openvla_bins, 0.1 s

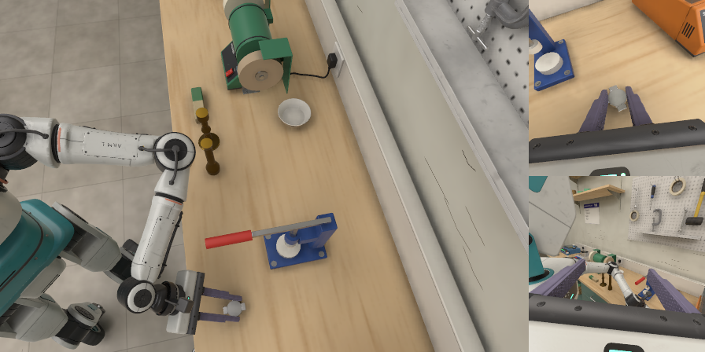R -463 241 341, 58 -70 42, 80 58 -13, 128. L -75 331 820, 71 36 61, -9 90 -42, 36. Camera 916, 2 -42 -91

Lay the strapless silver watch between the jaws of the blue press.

128 128 128 128 128 128 255 128 113 125 128 131 134 0
